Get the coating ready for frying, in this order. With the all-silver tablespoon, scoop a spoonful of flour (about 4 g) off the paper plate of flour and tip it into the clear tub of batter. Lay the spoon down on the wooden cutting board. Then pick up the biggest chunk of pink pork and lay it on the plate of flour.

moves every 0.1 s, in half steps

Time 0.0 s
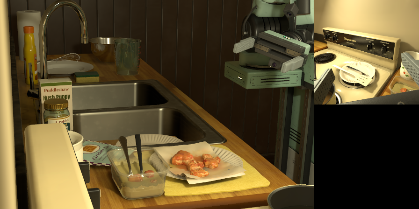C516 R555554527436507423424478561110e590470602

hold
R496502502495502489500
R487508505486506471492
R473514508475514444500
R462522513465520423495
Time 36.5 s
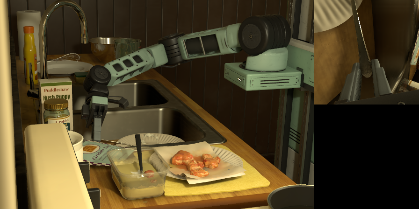C516 R457635608507562422527423442017e517582708

R502500511499492502500
R503500521501484503500e499512494
R504500529502476501500e495514489
R504500534500472500500e490508486
R504500537500472500500e487502487
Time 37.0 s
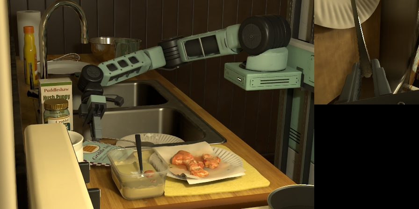C516 R458636613517562423535423446017e516584707

R504500537500472500500
R507500529500470500500
R508502520503470499500
R507504512511480502500
R503504507520492506500
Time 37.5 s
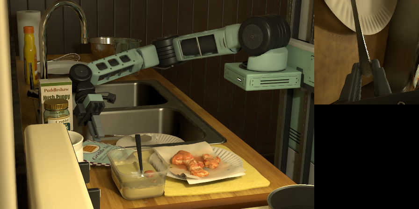C516 R459637620534565432547425453017e511582702

R499504509527502511500
R496504509531510511500e494456508
R494504513533512513500
R493504514533512513500
R494504515532510510500
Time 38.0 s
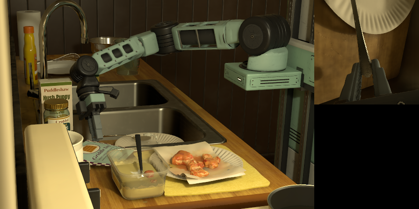C516 R457638623524581447549443434017e510571704

R498504513529506507500
R498500513521502505500
R500496514512502503500
R500496514511502502500
R499496512512502503500
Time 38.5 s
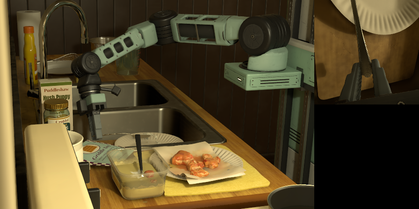C516 R456639627518590461549458424017e508562703

R499500504518500505500e486476488
R501502503526502508500
R501504498530502509500
R500502500532502510500
R500502500532502510500e477458463
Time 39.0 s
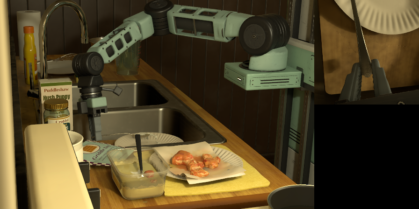C516 R456640628511598482549479416017e503553697

R502500501532504510500
R502492497534504511500
R502482494534502511500
R503478492529500510500
R503480495522500507500
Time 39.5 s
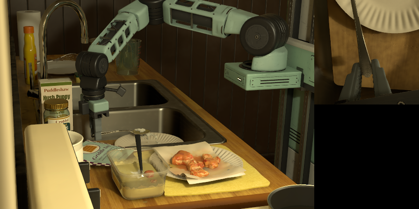C516 R456638627503600508549506413017e498542686

R504488498512500503500e494488481
hold
hold
hold
hold
